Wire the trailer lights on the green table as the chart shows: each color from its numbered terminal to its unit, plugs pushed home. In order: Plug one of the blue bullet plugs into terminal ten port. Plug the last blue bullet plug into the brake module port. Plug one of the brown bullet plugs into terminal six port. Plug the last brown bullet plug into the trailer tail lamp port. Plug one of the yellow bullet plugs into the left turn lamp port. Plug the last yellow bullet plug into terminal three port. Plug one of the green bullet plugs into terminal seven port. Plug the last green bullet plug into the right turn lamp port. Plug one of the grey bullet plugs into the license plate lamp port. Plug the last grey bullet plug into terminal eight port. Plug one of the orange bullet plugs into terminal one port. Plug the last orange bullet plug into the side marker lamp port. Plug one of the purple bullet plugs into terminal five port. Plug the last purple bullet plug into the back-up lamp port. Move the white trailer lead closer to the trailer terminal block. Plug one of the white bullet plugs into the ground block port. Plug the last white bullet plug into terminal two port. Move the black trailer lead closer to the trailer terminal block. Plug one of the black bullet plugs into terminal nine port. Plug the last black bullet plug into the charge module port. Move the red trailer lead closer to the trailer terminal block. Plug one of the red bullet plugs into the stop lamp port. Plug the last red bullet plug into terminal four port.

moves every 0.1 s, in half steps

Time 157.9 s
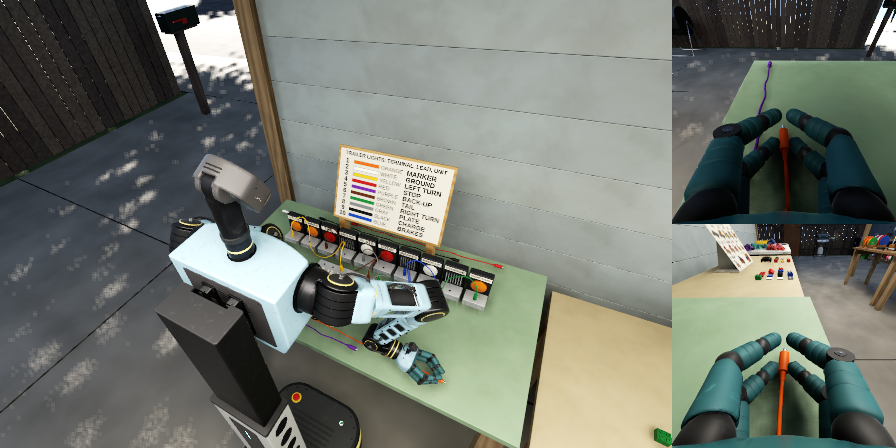C541 R554782380583531454452500412004t519490631i519510631m481511631r481487632e542698390 L416782465419531550552500585004t519510631i519490631m481488632r481513632e421706466

Rr500513495 Lr500491497
R492490504 L500488500498500496500r500491497
R484478510502500501500m500489495r500513494 L503470503496498492500m500509496r500490496
R468466523506502505500r500514494 L503452513492496481500
R453462539510502510500m500488495 L497442526488496470500r500489496
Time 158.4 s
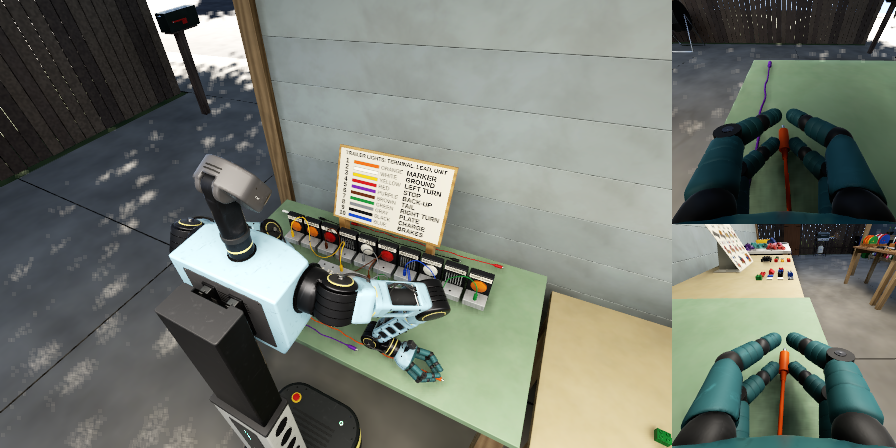C541 R552779382583532455452501412004t519490631i519510631m481512631r481488632e543696390 L416779465420536548552499586004t519510631i519490631m481488632r481513632e421702471

R440462552514504514500r500514494 L493440538485494462500m500510496r500489495
R435464558516504518500m500487495r500515494 L487440544483494458500
R432464561518506520500 L486442545483492458500m500511495r500488495
R435466561518506520500 L486444545484492456500
R435466561516506518500m500486495r500516494 L486448543484492456500r500488495
